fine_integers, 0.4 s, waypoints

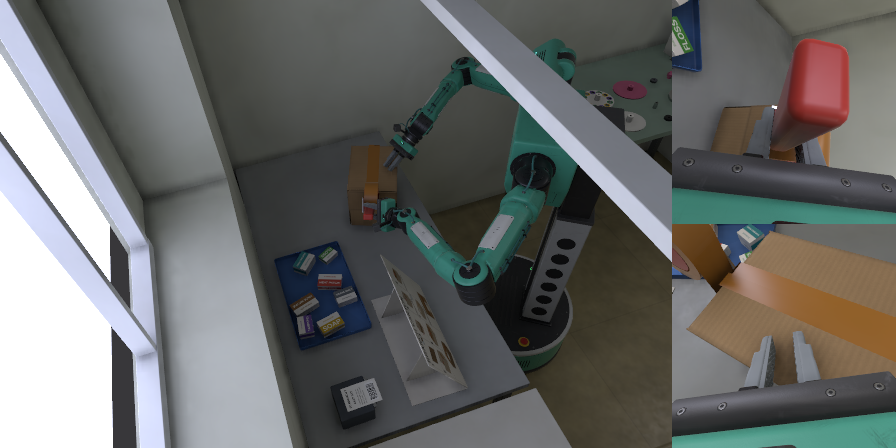R 590 -4 224, 49 59 -65, 77 -64 0, 20. L 591 289 274, 83 -41 -37, 13 -51 85, 22. Base. Camera 188 1476 1635, 27 -60 -75, -94 -32 -8
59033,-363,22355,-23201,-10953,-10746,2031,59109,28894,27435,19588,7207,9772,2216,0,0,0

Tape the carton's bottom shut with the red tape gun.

59123,-495,20802,-23494,-10986,-10394,2031,60003,25711,30612,21292,6845,10350,21,4,-16,-9
